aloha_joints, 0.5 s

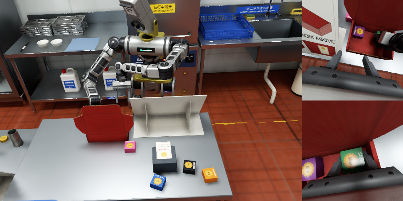R joints 38 35 -42 89 -143 68 22, 575 -214 829, 53 12 -84, 21 -98 0, 59. L joints 89 -8 -96 99 -119 101 118, 385 -95 954, 51 12 -85, 22 -98 -1, 63. Torso joints 410. Base. Camera 1507 346 1867, -77 -18 -61, -20 98 -5
[1.559, -0.142, -1.667, 1.720, -2.081, 1.755, 2.057, 0.58, 0.662, 0.612, -0.729, 1.560, -2.492, 1.184, 0.388, 0.54, 0.410, 0.000, 0.000, 0.000]

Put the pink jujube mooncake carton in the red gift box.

[1.599, -0.142, -1.675, 1.778, -1.999, 1.737, 2.109, 0.58, 0.691, 0.613, -0.694, 1.606, -2.479, 1.271, 0.384, 0.68, 0.410, 0.000, 0.000, 0.000]
